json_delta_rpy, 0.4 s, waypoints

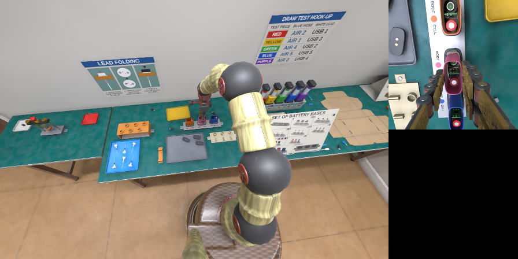R 641 139 87, 0 0 -100, 99 12 0, 27. Base. Camera 47 194 930, 51 0 -86, 1 -100 0

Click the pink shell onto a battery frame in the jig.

{"arm": {"position": {"x": 0.2, "y": -0.1, "z": -9.7}, "rotation": {"roll": 0.0, "pitch": 0.2, "yaw": 0.0}, "grip": 0.15}, "base": {"forward": 0.2, "left": 0.2, "turn_left": 0.0}}
